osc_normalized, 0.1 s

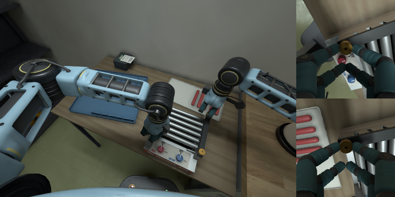R 431 -222 863, -1 0 -100, -84 54 1, 16, tips 19 -15 131, 19 17 131, -19 8 128, -19 -8 128. L 313 -7 861, -1 2 -100, 74 -67 -2, 15, tips 18 16 131, 19 -16 130, -19 -5 128, -19 6 128. Base. Camera 126 4 1345, 58 5 -81, 8 -100 0

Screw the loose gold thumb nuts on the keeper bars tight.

[0.014, -0.023, 0.000, -0.003, 0.005, -0.349, 0.98, 0.000, 0.000, 0.000, 0.000, 0.000, 0.000, 0.000, 0.000, 0.000, 0.000, 0.000, 0.000, -0.008, 0.025, 0.000, -0.007, -0.001, -0.335, 1.00, 0.000, 0.000, 0.000, 0.000, 0.000, 0.000, 0.000, 0.000, 0.000, 0.000, 0.000, 0.000, 0.000, 0.000, 0.000]
